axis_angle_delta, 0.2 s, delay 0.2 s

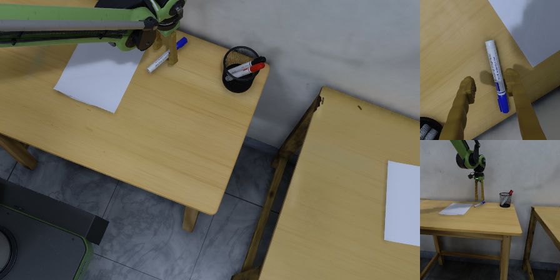R 380 637 64, 0 0 -100, -90 43 0, 42. Camera 620 82 1220, -4 31 -95, 93 35 7

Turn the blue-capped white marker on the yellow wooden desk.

position: -0.1 0.2 -0.3; rotation: 0.51 -0.71 0.49 0.3
